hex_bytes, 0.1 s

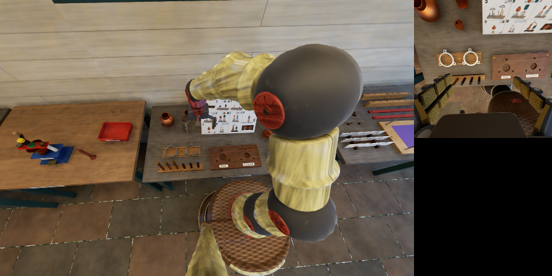R -32 675 415, 1 100 0, 100 -1 6, 132. Base. Camera 1005, 1 88 47, 100 -1 0

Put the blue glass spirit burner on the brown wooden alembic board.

80383B7F78138008000007FE7F87FC
